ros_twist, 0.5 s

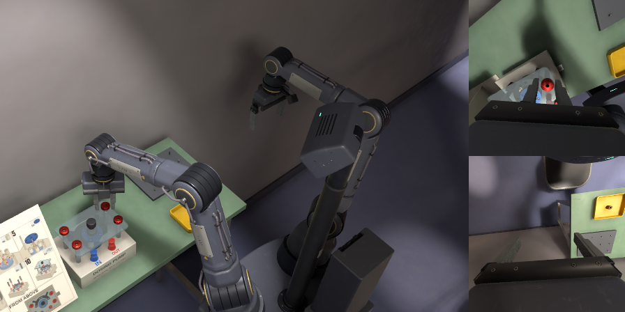R 396 -243 256, 0 0 -100, 0 100 0, 110. L 478 305 146, 0 0 -100, -53 -85 0, 32. Base. Camera -464 889 1479, 46 -54 -71, -67 -73 12

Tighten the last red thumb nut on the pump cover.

right_twist: {linear: {x: 0.000, y: 0.000, z: 0.000}, angular: {x: 0.00, y: 0.00, z: 0.00}}
right_gripper: {position: 0.110}
left_twist: {linear: {x: 0.000, y: -0.001, z: -0.001}, angular: {x: 0.00, y: 0.00, z: 0.02}}
left_gripper: {position: 0.000}
cmd_vel: {linear: {x: 0.000, y: 0.000}, angular: {z: 0.000}}
